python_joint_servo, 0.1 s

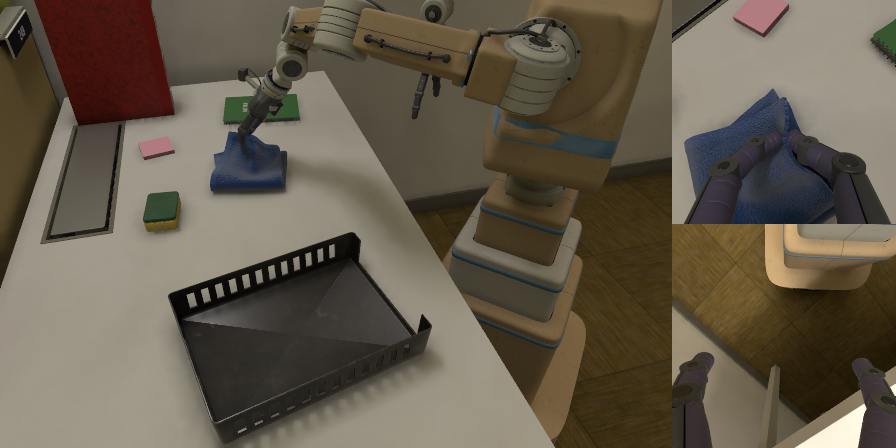R joints 99 20 -96 115 -85 3 95, 335 -155 73, 0 0 -100, 0 100 0, 126, tips 0 -74 146, 0 74 147. L joints 101 9 -122 59 -55 -9 -122, 637 229 75, 53 14 -84, 11 -99 -10, 0, tips 0 9 147, 0 -7 147. Torso joints 399. Camera -76 1031 672, 39 -67 -64, -86 -50 0
right.servo_j([1.725, 0.349, -1.668, 2.003, -1.476, 0.057, 1.652])
right.gripper.move(0.126)
right.move_thumb(0.000, -0.074, 0.146)
right.move_index(0.000, 0.074, 0.147)
left.servo_j([1.765, 0.155, -2.123, 1.025, -0.957, -0.158, -2.127])
left.gripper.move(0.000)
left.move_thumb(0.000, 0.009, 0.147)
left.move_index(0.000, -0.007, 0.147)
torso.move(0.399)

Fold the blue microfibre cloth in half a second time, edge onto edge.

left.servo_j([1.756, 0.162, -2.117, 1.007, -0.948, -0.156, -2.116])
left.move_thumb(0.000, -0.021, 0.129)
left.move_index(0.000, 0.032, 0.119)
